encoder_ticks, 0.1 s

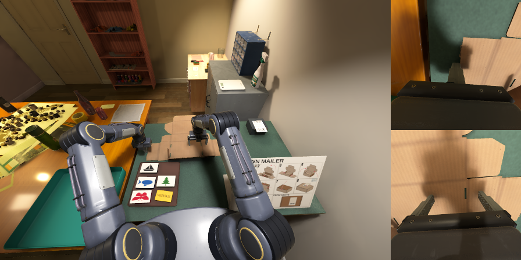R joints -17 74 -17 61 -5 50 16, 605 -84 15, 0 0 -100, -2 -100 0, 110. L joints 14 62 6 71 -35 48 11, 579 277 13, 0 1 -100, -2 -100 -1, 0. Torso joints 520. Base. Head -6 48. Camera 51 -7 782, 66 -7 -74, -10 -99 0
1858,2892,1860,2737,1991,2617,2230,110,2207,2753,2114,2857,1655,2597,2173,0,520,0,0,2048,1980,2593

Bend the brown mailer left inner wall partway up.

1853,2903,1854,2731,1988,2617,2239,110,2200,2740,2119,2862,1662,2608,2173,0,519,0,0,2048,1982,2593
